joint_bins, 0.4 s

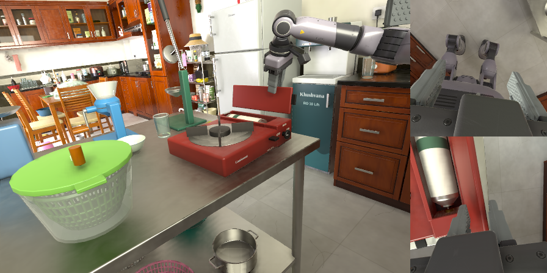R joints 83 89 -64 83 -115 101 -154, 359 -677 188, 7 -39 -92, -63 -73 27, 30. L joints 139 4 -97 77 -42 97 -106, 341 -17 350, 0 0 -100, 0 -100 0, 94. Torso joints 303. Camera 483 171 338, 16 -92 -35, -99 -12 -11

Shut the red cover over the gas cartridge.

122 99 119 138 89 153 147 82 128 128 128 128 128 128 128 255 128
